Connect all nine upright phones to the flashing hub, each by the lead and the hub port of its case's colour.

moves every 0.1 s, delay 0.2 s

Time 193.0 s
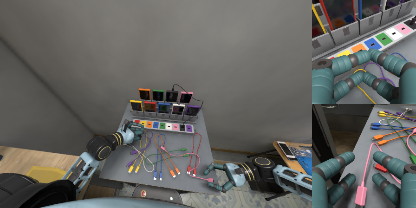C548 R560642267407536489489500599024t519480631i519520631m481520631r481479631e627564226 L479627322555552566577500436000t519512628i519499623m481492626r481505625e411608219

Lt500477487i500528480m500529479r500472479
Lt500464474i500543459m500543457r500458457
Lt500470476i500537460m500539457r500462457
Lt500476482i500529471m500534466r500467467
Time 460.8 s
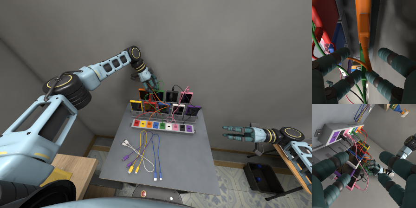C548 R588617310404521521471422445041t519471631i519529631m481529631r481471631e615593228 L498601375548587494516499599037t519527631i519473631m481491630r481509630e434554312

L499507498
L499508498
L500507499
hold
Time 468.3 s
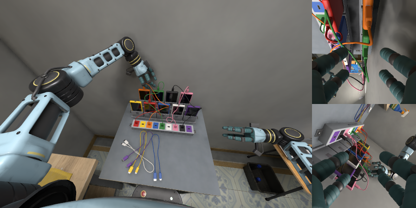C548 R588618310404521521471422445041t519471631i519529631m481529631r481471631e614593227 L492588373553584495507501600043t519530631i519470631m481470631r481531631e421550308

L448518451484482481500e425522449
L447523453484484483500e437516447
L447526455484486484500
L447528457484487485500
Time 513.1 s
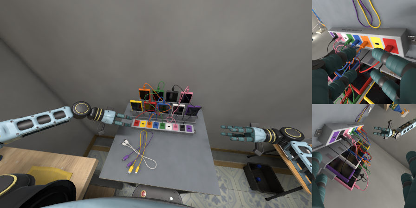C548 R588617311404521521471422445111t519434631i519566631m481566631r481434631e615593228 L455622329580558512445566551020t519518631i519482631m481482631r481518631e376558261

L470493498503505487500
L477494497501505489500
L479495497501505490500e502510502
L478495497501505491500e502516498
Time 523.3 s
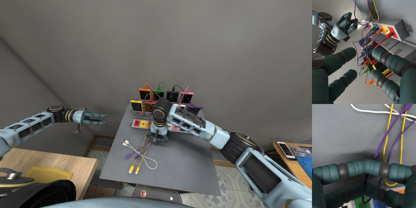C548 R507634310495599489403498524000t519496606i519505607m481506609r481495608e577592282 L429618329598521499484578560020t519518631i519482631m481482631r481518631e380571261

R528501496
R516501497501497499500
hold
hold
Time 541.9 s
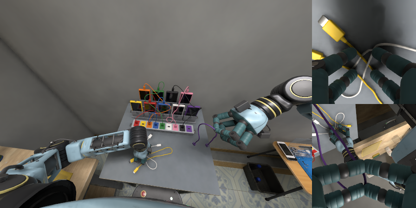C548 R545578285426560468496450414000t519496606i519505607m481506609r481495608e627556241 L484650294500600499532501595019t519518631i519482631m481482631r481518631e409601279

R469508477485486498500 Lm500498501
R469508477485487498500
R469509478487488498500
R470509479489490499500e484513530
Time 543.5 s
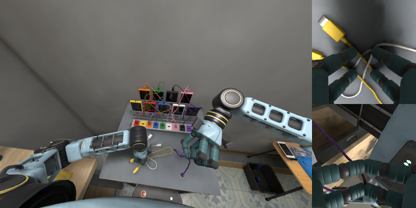C548 R524584269443545431516424437000t519496606i519505607m481506609r481495608e618564263 L484650294500600499532500595019t519518631i519482631m481482631r481518631e409601278

hold
hold
hold
hold
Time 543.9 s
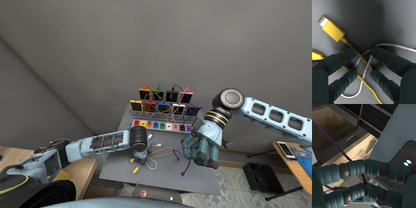C548 R524584269443545431516424437000t519496606i519505607m481506609r481495608e618564263 L484650294500600499532500595019t519518631i519482631m481482631r481518631e409601278

hold
hold
hold
hold
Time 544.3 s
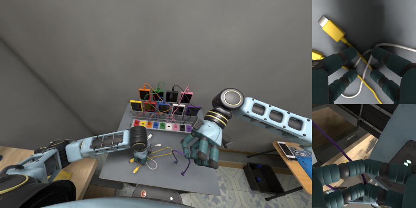C548 R524584269443545431516424437000t519496606i519505607m481506609r481495608e618564263 L484650294500600499532500595019t519518631i519482631m481482631r481518631e409601278

hold
hold
hold
hold
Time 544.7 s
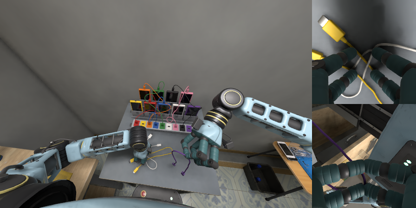C548 R524584269443545431516424437000t519496606i519505607m481506609r481495608e618564263 L484650294500600499532500595019t519518631i519482631m481482631r481518631e409601278

hold
hold
hold
hold
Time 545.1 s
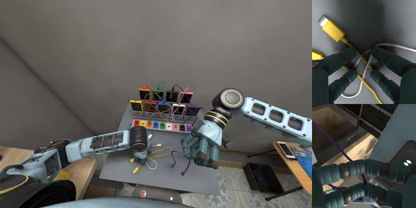C548 R524584269443545431516424437000t519496606i519505607m481506609r481495608e618564263 L484650294500600499532500595019t519518631i519482631m481482631r481518631e409601278

hold
hold
hold
hold
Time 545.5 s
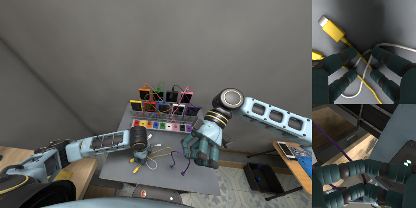C548 R524584269443545431516424437000t519496606i519505607m481506609r481495608e618564263 L484650294500600499532500595019t519518631i519482631m481482631r481518631e409601278

hold
hold
hold
hold
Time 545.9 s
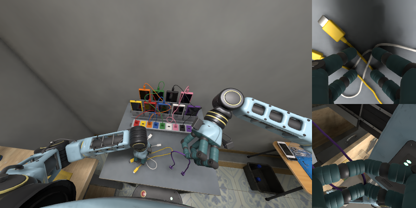C548 R524584269443545431516424437000t519496606i519505607m481506609r481495608e618564263 L484650294500600499532500595019t519518631i519482631m481482631r481518631e409601278

hold
hold
hold
hold
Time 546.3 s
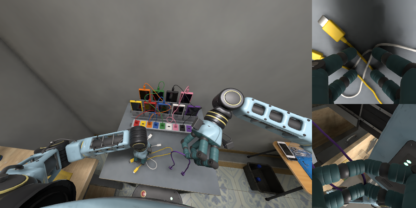C548 R524584269443545431516424437000t519496606i519505607m481506609r481495608e618564263 L484650294500600499532500595019t519518631i519482631m481482631r481518631e409601278

Lm500498501
hold
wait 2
R495499498
R491499497
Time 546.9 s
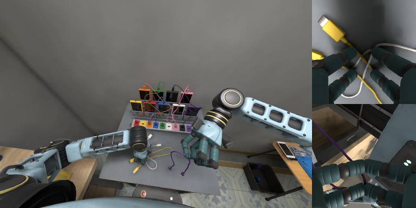C548 R524584269443545431516424437000t519496606i519505607m481506609r481495608e618564263 L484650294500600499532500595019t519518631i519482631m481482631r481518631e409601278

R487499496
R484499495
R483501494
R482502494 Lm500498501
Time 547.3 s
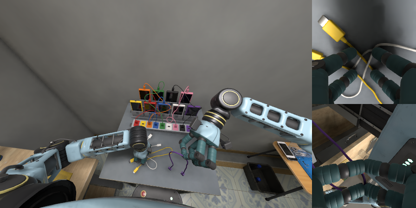C548 R522583269443545431516424437000t519496606i519505607m481506609r481495608e616565265 L484650294500600499532501595019t519518631i519482631m481482631r481518631e409601278

R483505494
R485508494
R489511495
R494514497
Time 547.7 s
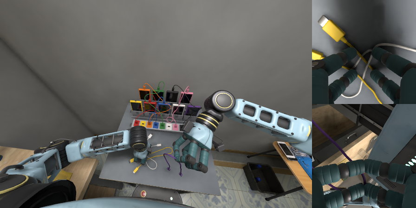C548 R516584267443545431516424437000t519496606i519505607m481506609r481495608e614566269 L484650294500600499532501595019t519518631i519482631m481482631r481518631e409601278

R500518500
R505522502501500500500e503504495
R512527506505499497500
R518529509509499495500
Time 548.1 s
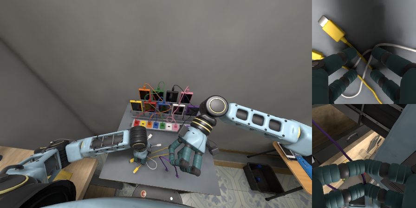C548 R514589266443545431516424437000t519496606i519505607m481506609r481495608e613569268 L484650294500600499532500595019t519518631i519482631m481482631r481518631e409601278

R523530512514498492500
R526529515516497490500
R527527516517496489500 L499501499501500500500
R528526516518496489500
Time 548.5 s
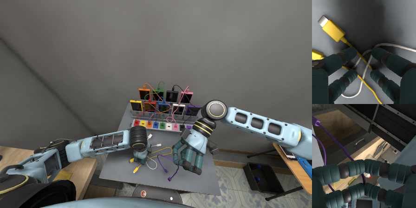C548 R521599270447555436513430430000t519496606i519505607m481506609r481495608e615568265 L484650294500600499532501595019t519518631i519482631m481482631r481518631e409601278

R528525517518496489500
R528525517518496488500
R528525517518495488500
R529525517518495488500e505491494
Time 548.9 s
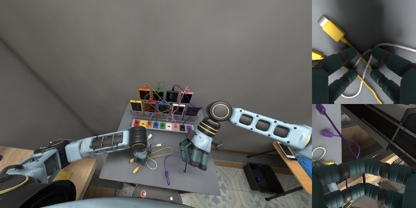C548 R530609276457573446509444418000t519496606i519505607m481506609r481495608e618566263 L484650294500600500532500595019t519518631i519482631m481482631r481518631e409601278

R529524517517495488500
R529524517517495488500
R528524517516495488500
R528525517516495488500
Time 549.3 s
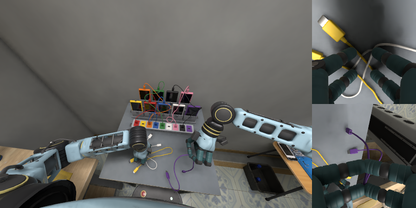C548 R541618282471587460507460409000t519496606i519505607m481506609r481495608e619563260 L484650294500600500532500595019t519518631i519482631m481482631r481518631e409601278

R528525517516495488500
R527526516515495488500
R527527516514495489500
R526528516514496489500
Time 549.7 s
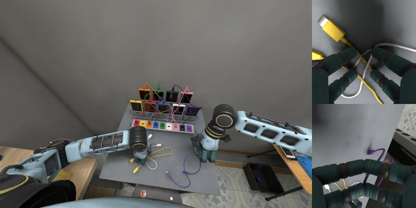C548 R551627289485596475508476403000t519496606i519505607m481506609r481495608e621563258 L484650294500600500532500595019t519518631i519482631m481482631r481518631e409601278

R526529516513496490500
R525530515512496490500
R524531515511496491500 Lm500499501
R523532514510497492500
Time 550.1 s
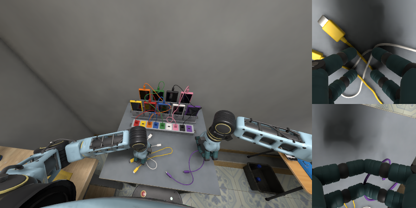C548 R560636295497599490511490401000t519496606i519505607m481506609r481495608e621565256 L484650294500600500532500595019t519518631i519482631m481482631r481518631e409601278

R521534514508498494500
R520534512505499496500
R515529509
R510521505
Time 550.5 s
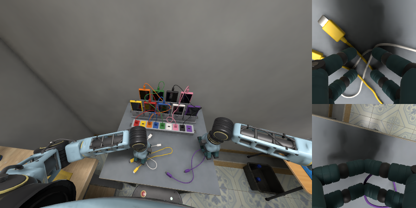C548 R568647300506600500514499401000t519496606i519505607m481506609r481495608e621568255 L484650294500600500532500595019t519518631i519482631m481483631r481518631e409601278

R505511503
hold
R500501500
Lm500498500
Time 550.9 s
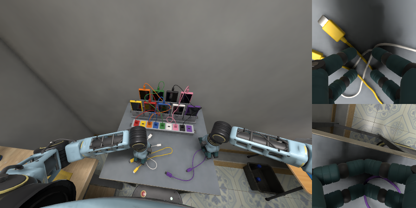C548 R572654302507600501515500401000t519496606i519505607m481506609r481495608e620569255 L484650294500600500532500595019t519518631i519482631m481483631r481518631e409601278

hold
hold
hold
hold
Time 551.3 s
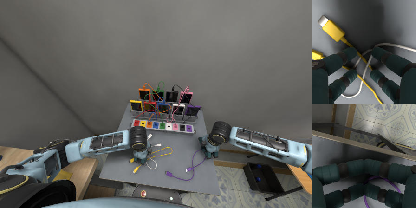C548 R572655302507600501515500401000t519496606i519505607m481506609r481495608e620569255 L484650294500600500532500595019t519518631i519482631m481482631r481518631e409601278

hold
hold
hold
hold
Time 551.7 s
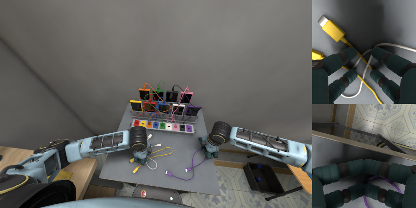C548 R572654302507600501515500401000t519496606i519505607m481506609r481495608e621569255 L484650294500600500532500595019t519518631i519482631m481482631r481518631e409601278

hold
Lm500499501
hold
Ri500477472
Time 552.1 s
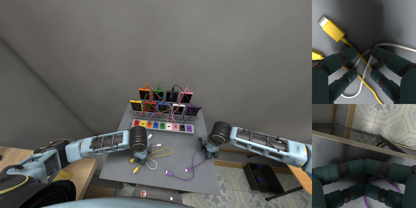C548 R572654302507600501515500401000t519496606i519505607m481506609r481495608e621569255 L484650294500600500532500595019t519518631i519482631m481482631r481518631e409601278

Rt500512489i500481479m500480477r500520477
R499500499t500500497i500494492m500493491r500506491
Rt500489502i500509501m500508500r500492500
Rt500488503i500512502m500512501r500488501
R499499499t500490503m500513502r500487502
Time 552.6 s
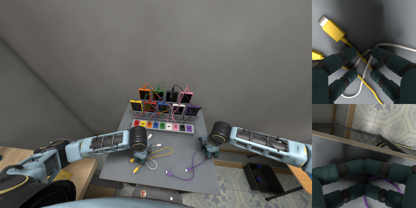C548 R572655302507600501515500401000t519493606i519505606m481506607r481493607e620569255 L484650294500600500532500595019t519518631i519482631m481482631r481518631e409601278

R499498499m500508501r500492501
R500496499m500503500r500497500
R500492499
R500485499i500501500m500499500r500501500
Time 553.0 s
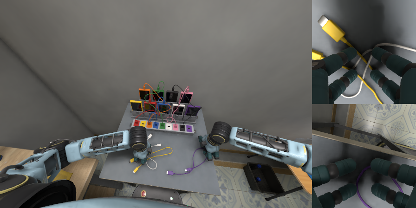C548 R572654302507600501515500401017t519483609i519516609m481518609r481482609e621569255 L484650294500600500532500595019t519518631i519482631m481482631r481518631e409601278

R499477499
R499479499500499499500
hold
hold
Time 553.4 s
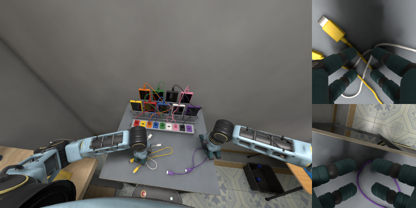C548 R572648302507600502515501401018t519483609i519517609m481517609r481483609e622567254 L484650294500600500532500595019t519518631i519482631m481482631r481518631e409601278

hold
hold
R498486501500502502500t500491501i500509501m500509501r500491501
R498474503501505505500t500490502i500510502m500510502r500490502
R497467508503512514500m500509502r500491502
